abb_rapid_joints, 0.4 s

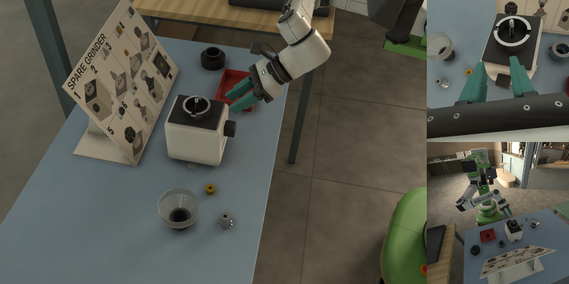R joints 18 83 -79 121 -137 80 66, 754 349 202, 63 47 -62, 59 -81 0, 37. Torso joints 311. Camera 424 1096 981, 30 -58 -75, -89 -46 0
MoveAbsJ [17.6,83.3,-79.4,121.3,-137.5,80.3,65.6], vmax, fine, tool0;
g_MoveTo 36.8;
Set_torso [310.9];

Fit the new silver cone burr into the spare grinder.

MoveAbsJ [4.0,83.3,-80.6,113.5,-139.2,77.6,64.9], vmax, fine, tool0;
